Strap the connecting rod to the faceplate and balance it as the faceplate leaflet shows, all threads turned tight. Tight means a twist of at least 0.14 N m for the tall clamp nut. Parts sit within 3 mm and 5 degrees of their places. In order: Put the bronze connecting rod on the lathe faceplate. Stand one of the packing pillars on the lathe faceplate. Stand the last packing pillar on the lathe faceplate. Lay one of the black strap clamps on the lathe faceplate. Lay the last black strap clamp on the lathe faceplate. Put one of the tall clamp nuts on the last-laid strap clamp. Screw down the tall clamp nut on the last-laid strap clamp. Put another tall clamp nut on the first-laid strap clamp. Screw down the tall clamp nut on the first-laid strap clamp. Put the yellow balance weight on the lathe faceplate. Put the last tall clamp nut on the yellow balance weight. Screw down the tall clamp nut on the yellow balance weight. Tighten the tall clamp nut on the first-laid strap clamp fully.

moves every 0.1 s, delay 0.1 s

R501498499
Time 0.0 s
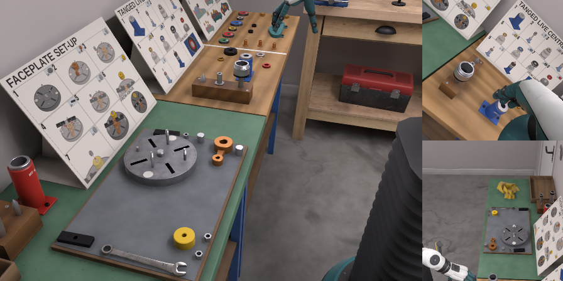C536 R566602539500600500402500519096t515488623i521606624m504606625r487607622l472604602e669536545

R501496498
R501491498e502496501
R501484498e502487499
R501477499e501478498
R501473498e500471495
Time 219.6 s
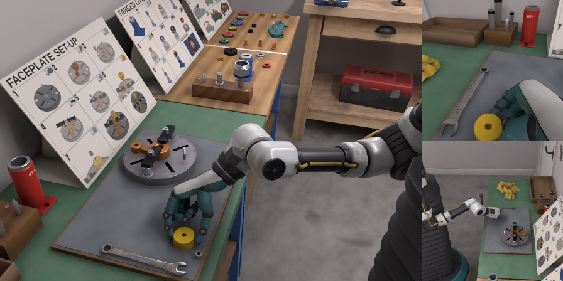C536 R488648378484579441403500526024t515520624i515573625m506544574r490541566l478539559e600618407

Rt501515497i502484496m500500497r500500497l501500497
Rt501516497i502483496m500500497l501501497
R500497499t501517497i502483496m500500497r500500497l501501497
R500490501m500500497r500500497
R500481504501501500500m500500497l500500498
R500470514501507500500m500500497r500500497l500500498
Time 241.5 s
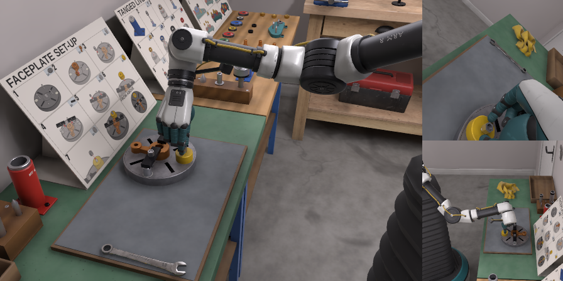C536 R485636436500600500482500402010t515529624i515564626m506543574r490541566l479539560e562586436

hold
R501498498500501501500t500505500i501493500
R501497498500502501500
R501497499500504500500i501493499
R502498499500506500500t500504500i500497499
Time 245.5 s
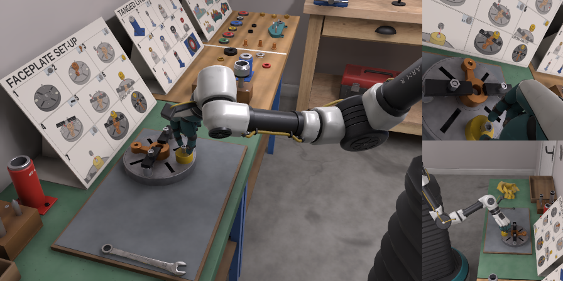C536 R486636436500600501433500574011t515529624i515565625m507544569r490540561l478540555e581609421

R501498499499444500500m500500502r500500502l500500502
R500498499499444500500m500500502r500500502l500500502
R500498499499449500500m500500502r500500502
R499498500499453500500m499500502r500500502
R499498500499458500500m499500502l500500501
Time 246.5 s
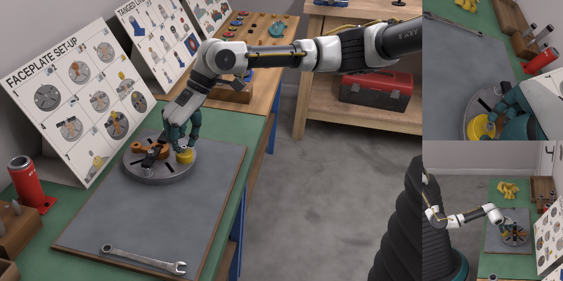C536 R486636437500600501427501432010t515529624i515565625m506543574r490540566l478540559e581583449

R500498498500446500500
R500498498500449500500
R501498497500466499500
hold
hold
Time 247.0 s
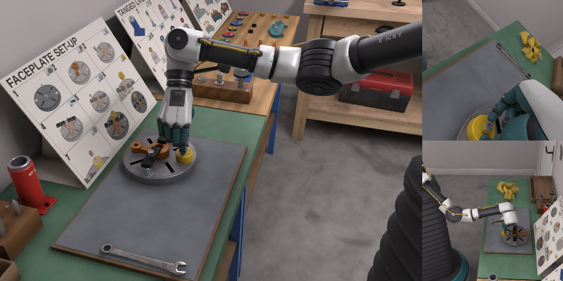C536 R485636436499600499497499400010t515529624i515565625m506543574r490540566l478540559e557585433

hold
R502498500
hold
Rt500504500i500496500
R501498499500501500500
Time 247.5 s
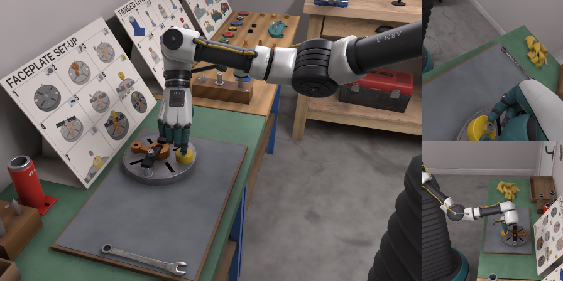C536 R486636437500600500498500400010t515529624i515565625m506543574r490540566l478540559e556585432

R501498499500502500500i500496500
R501497499500504500500t500503500i500495500
R501498499500507500500t500503500
R502498500500514500500i500500499
R502498500500524501500i501496499
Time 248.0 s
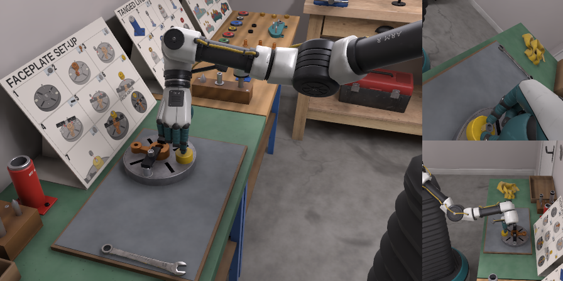C536 R485636436500600500491500400003t515534624i516559626m506543574r490540566l478540559e559585435

R502498500500537501500t501506498i502491497m500500498r500500499l501500499
R502498500500547501500t501511496i502485495m500500497r500500497l501500497
R502498500500549500500t502512496i502484495m500500497
R502498499500546500500m500500497r500500497
R501498499500544501500t502510497i503485495m500500497r500500497l500500498
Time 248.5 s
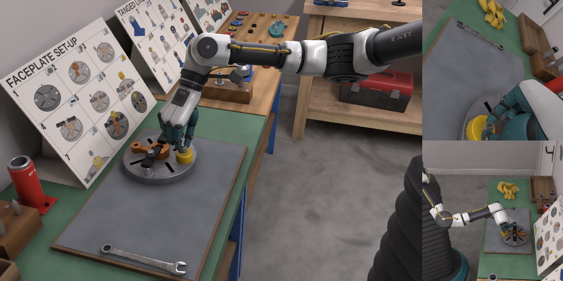C536 R486636437501600500433501426000t514536623i516559626m506544571r490540563l479540557e580584449

R501498499500543501500m500500497l501500498
R502498499500542501500m500500497r500500497l501501498
R502498499500543501500m500500497r500500497l500501498
R502499499500547500500
R501499499500551500500t503511496m500500497r500501498l500500498
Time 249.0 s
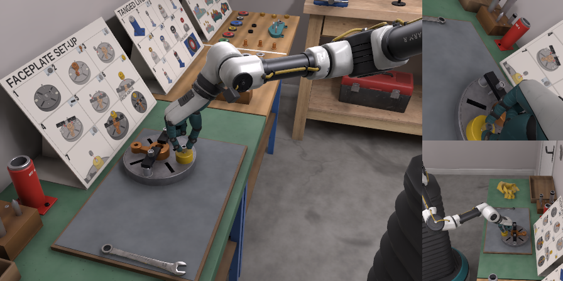C536 R486636436500600500401500486000t514536624i517559626m506544567r490540559l479541553e590589448

R501498499501555500500
R501498499501558500500
R501498499501560500500m500501498r499501499l500501499
R501498498501562499500
R501498498501562499500
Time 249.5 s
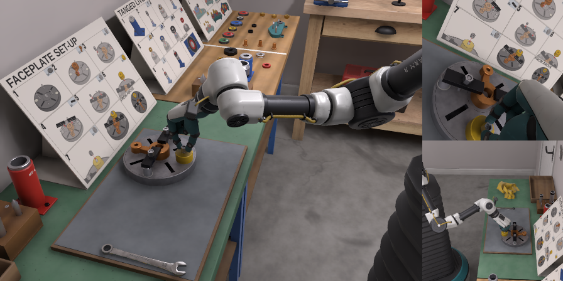C536 R486636437499600499429500570001t515535624i517558626m506545563r490541557l479541552e581609421

R501498498501561499500r500501499
R501498498501560499500
R501498498501558499500
R501498498501542499500
hold
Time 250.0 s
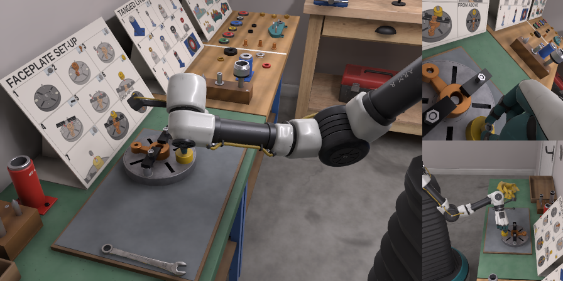C536 R486637436499600500509500600002t515535624i517558625m506545563r490542556l478541551e562607404

hold
Rt504512496i501487495r500501499
hold
R501498498500498500500t502507498i501493498
R500497498500494500500t499501500i501499500r500499500
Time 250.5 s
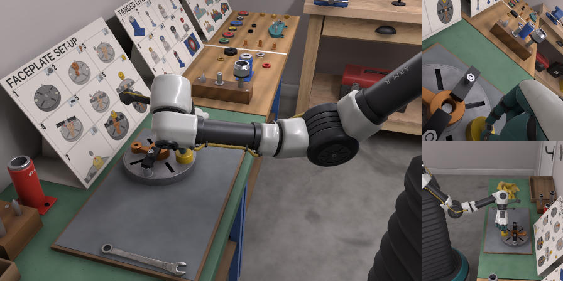C536 R486637436500600500526500597002t516535624i516558625m506545563r490543556l478541551e558605401

R500498499500482500500t499498500i501502500
R501498500500465500500t499496500i500503500
R502498500500451500500t499496500
R502498499500445500500
R502498499500444500500t500499500
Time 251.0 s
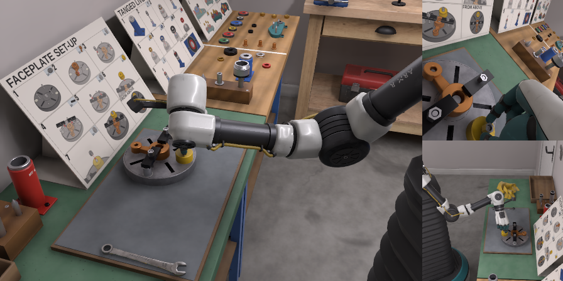C536 R485636436500600500478500598007t515531624i517562626m506545563r490542556l478541551e571610410

R501498500500444501500i499502499m500499505r500498503l500500503
R501498500499444501500t500499500m500499504r500499506l500499503
R501498499499443500500m500499508r500499505l501498506
R501498498499444500500i499501500m500500504
R500498499499445500500m500501504r500500502l500500503
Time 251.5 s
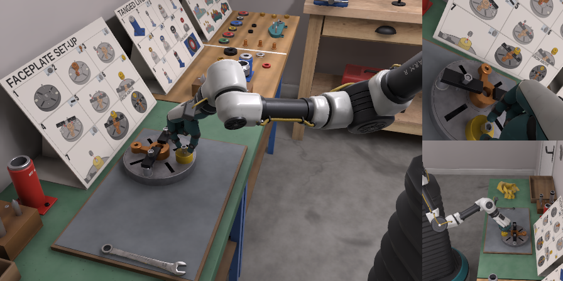C536 R486637437500600501413500549009t515530624i516564625m506544568r490541561l478540555e586604432

R500498499499448501500m500500502r500500502l500500502
R500497500499452501500m500500502r500500502l500500502
R500497500499456501500m500500502r500500502
R499498501499459500500m500500502r500500502
R499498501499459500500m500500502r500500502
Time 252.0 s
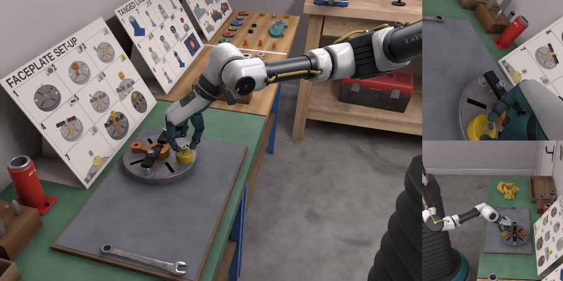C536 R486637436500600501405500469009t515530624i515564625m506544572r490540564l479539559e589584451

R499498500499458499500
R500498499500455500500
R500498498500451500500
R500498499500447500500
R500498499500446500500
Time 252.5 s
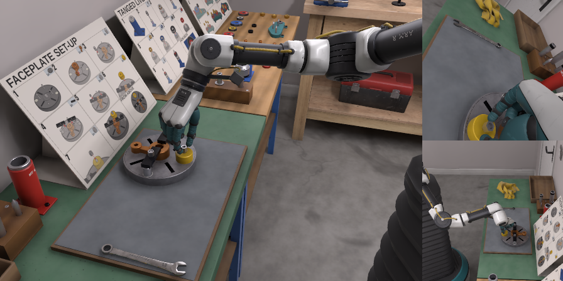C536 R486637437500600501448500414009t515530624i515564625m507544574r490540566l479540559e574585445

R500498497500459500500
R501498497500478499500
hold
hold
R503498500501500500500
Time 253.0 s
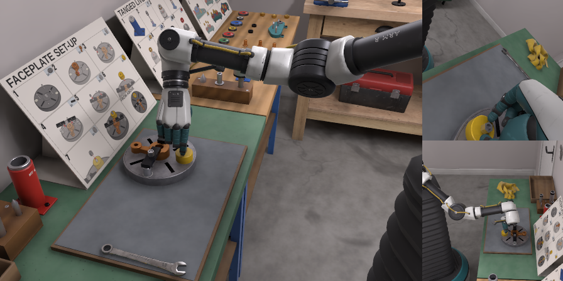C536 R485637436500600499500499400009t515530624i515564625m507544574r490540566l479540559e555584431

hold
hold
R501498498500501500500t500503500i500496500
R502498498500502500500
R502497499500504500500t500503500i500496500
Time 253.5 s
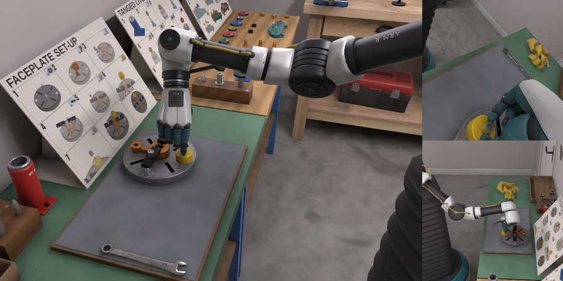C536 R485637436500600500500500400009t515530624i515564625m507544574r490540566l479540559e555584431

R502498499501506500500t500503500i500496500
R501497499501514500500i500496500
R502498500500523500500t500503501i500501500
R502498501500536500500t501502499i501497499
R502499501500547500500t501507498i501491497m500500498r500500498l500500498
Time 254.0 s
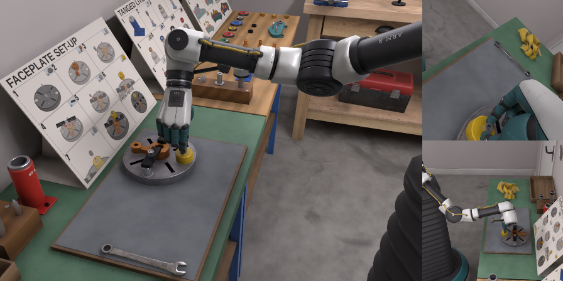C536 R485636436500600501483501401003t515533624i516560626m506544574r490540566l479540559e561586436

R502498499500550501500t501511496i502485495m500500497r500500497
R502498499500548501500t501511496m500500497l501500497
R502498499500545501500t502511496i503485495m500500497r500500497
R501498499500543501500m500500497r500500497l501501498
R501498499500542501500m500500497l500500498
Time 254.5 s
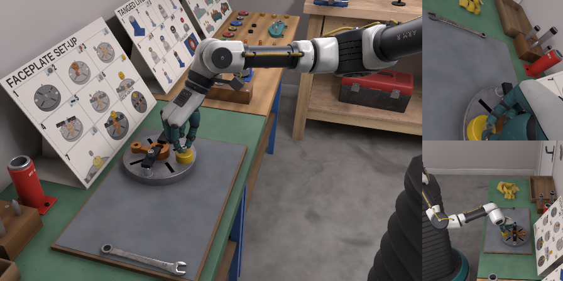C536 R486637436501600501420501440000t514536623i516559625m507544571r490540563l479540556e583583450

R501498498500543501500m500500497r500500497l500500498
R501498498500545501500m500500497l500500498
R501498498501549501500
R501498499501554500500m500500497r500501498l500501498
R501498499501558500500
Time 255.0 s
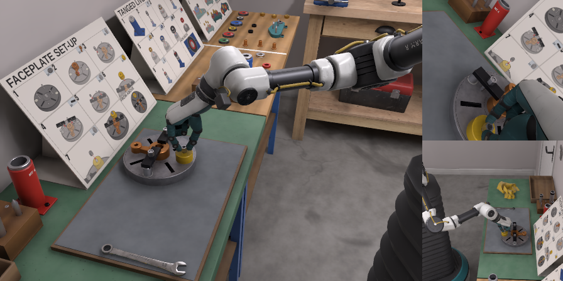C536 R486637436500600500400500506000t514536623i517559626m507544566r490540559l479540553e590592445

R501498499501560500500
R501498498501562500500m500501498r499501498l500501499
R501498498501562499500
R501498498501561499500
R501498498501561499500
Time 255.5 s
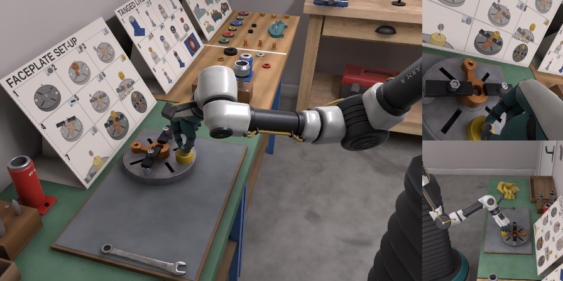C536 R486637436499600499457500591001t515536623i517558625m507545563r490542556l478542551e573610411

R501498498501561499500
R501497498501546499500
R501497498501524499500
hold
hold
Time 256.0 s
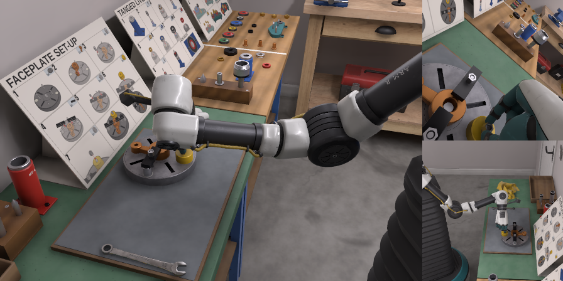C536 R485637436500600500525500597001t515535623i517558625m507545563r490542556l478542551e558605401

hold
hold
R501497498500495500500t502508498i500491497r500501500
R501497499500488500500t500502499i500498499r500501500
R502497499499471500500t500498500i500501500r500499500
